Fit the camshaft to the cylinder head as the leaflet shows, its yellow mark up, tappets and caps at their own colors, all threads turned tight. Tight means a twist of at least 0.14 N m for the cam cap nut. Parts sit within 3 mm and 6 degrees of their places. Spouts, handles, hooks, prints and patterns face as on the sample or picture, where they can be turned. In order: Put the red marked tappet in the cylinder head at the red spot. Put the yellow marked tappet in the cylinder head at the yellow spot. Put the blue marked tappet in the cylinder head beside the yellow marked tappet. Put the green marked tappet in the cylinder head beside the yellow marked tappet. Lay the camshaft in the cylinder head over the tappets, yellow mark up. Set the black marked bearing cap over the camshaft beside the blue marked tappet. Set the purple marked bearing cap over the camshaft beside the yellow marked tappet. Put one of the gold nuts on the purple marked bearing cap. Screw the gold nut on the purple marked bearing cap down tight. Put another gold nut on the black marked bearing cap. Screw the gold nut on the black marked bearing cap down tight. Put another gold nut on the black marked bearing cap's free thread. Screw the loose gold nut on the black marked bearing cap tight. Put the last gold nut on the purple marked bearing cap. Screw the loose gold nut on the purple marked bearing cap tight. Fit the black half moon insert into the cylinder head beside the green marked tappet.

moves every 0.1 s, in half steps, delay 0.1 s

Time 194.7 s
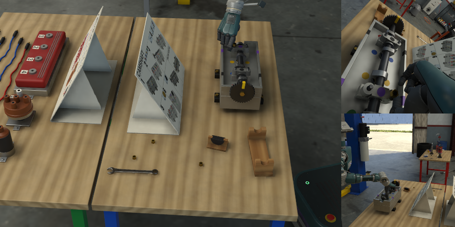C540 R562791696500600500468500405012t516528606i518566607m506544574r490540566l479539560e630730770

R520500482t503500500
R515500476
R516498474t502501500
R520498482
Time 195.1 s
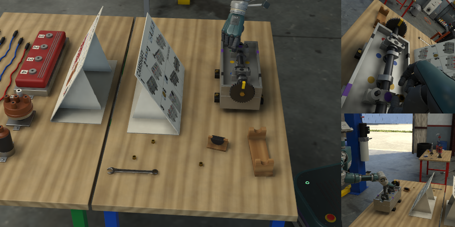C540 R565791692500600500468500405013t519527607i518566607m506544574r490540566l479539560e630730770

R527500524t499501500
R528500564
R511498556t499500500
R489498520
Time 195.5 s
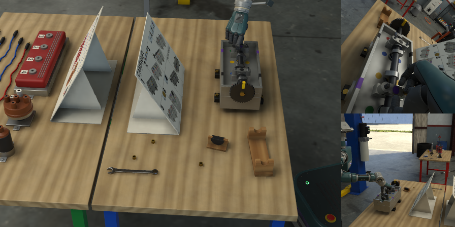C540 R569791701500600500468500405012t518528607i518566607m506544574r490540566l479539560e637727775

R478500492
R479498485i500501500
R478498495e482498490
R478498505e489500494
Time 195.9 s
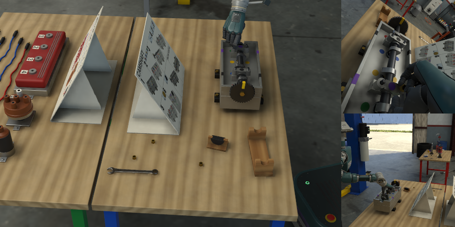C540 R565791699500600500468500405013t518528607i518567608m506544574r490540566l479539560e633728772

R485498516e498502499
R494500521i499499500e502498501
R490498518
R485498509i500497500
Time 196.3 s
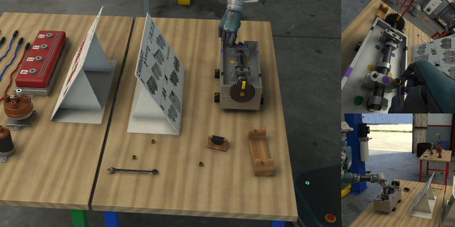C540 R561791703500600500468500405013t518528607i517567608m506544574r490540566l479539560e633728772

R478498469
R476498434i500499500
R496498442
R516498477
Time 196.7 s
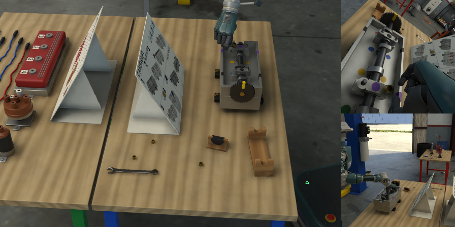C540 R557791694500600500468500405012t518528607i517566608m506544574r490540566l479539560e627731768

R527498504
R525498510
R524500502
R525500492
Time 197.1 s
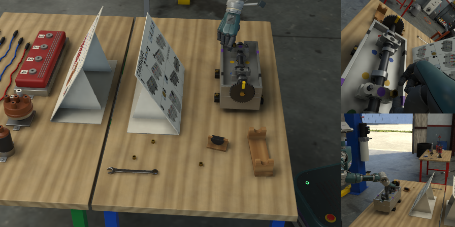C540 R562791695500600500468500405013t516527607i517566608m506544574r490540566l479539560e630729770

R520500482
R516498477t502501499
R516498474t502502499
R518500484
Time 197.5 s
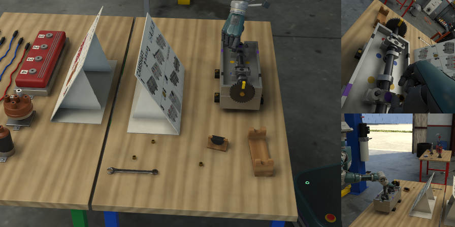C540 R565791692500600500468500405013t518527607i517566608m506544574r490540566l479539560e630729770

R527500524t500502499
R528498564t499500500
R511496553
R489498520
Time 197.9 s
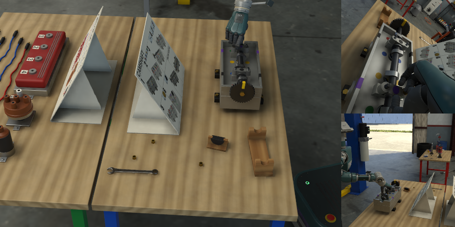C540 R569791700499600500468499405012t518528606i517566608m506544574r490540566l479539560e637726775

R478502492
R480500486
R488498493i500502500
hold
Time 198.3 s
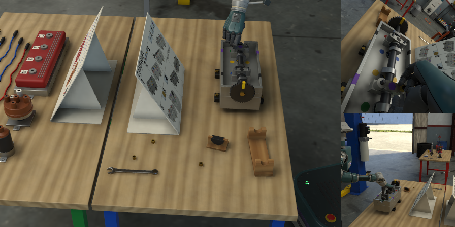C540 R565792699500600500468500405012t518528606i518566608m506544574r490540566l479539560e634728773

R500498500i500501500
hold
Ri499499500
R496498502
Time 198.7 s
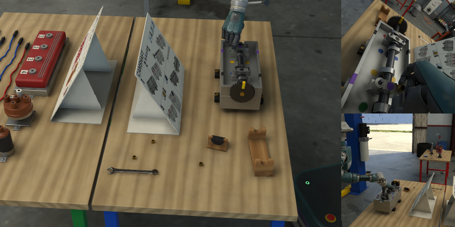C540 R565791699500600500468500405013t518528606i518567608m506544574r490540566l479539560e634728773

R488498506
R486498511i500498500
R489498517
R489498520i500497500
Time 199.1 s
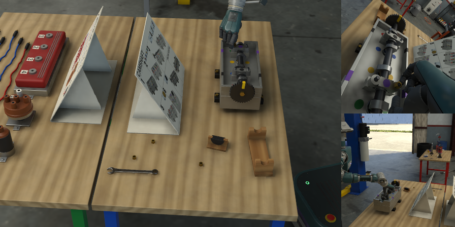C540 R562791701500600500468500405013t518528606i517568608m506544574r490540566l479539560e633728772

R489500517i500497499
R481500482
R475500439i500500499
R488498436i500501500
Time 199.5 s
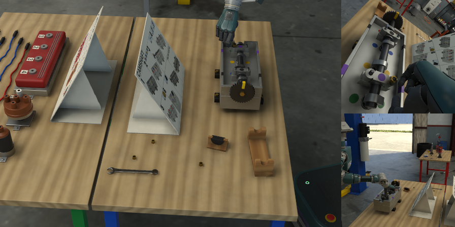C540 R558792698500600500468500405012t518528606i518565607m506544574r490540566l479539560e629731769

R511498468
R527498499
R527498511
R525498505
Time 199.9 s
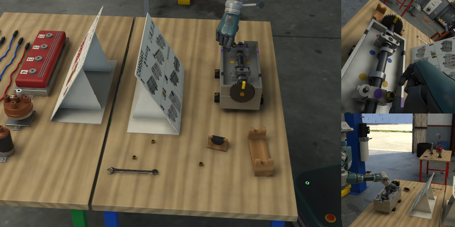C540 R560791695500600500468500405012t515528606i517566608m506544574r490540566l479539560e629730770

R527500496
R523500485t503500500
R516498477
R514498473e494494498
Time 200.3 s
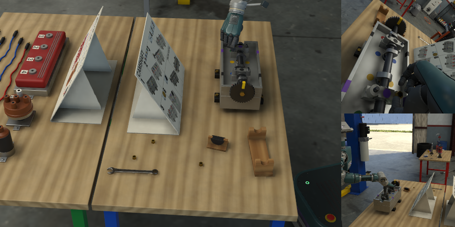C540 R564791694500600500468500405013t518527607i517566608m506544574r490540566l479539560e631730771

R516498477
R524498512
R530500558t499500500
R518498561
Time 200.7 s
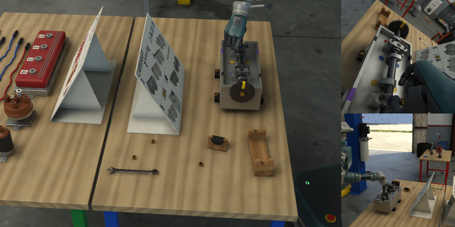C540 R568791696500600500468500405012t519528606i517566608m506544574r490540566l479539560e635727773

R496498530t499500500
R480500499
R479500485
R479498491
